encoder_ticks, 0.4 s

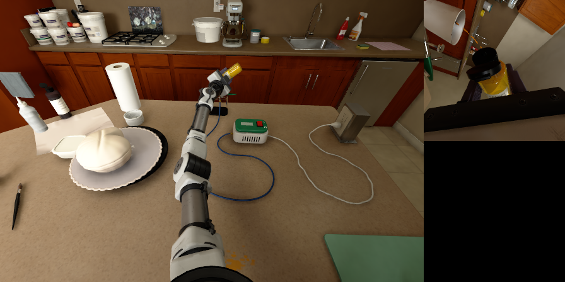R joints -13 70 37 37 -105 -18 117, 1143 -78 1117, 90 -43 7, 23 61 76, 43. Torso joints 679. Base. Head 0 42. Camera 254 0 1478, 74 0 -67, 0 -100 0
1905,2846,2467,2471,855,1847,3385,43,679,0,0,2048,2048,2525

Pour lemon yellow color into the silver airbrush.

1905,2851,2471,2466,856,1839,3376,42,679,0,0,2048,2048,2525
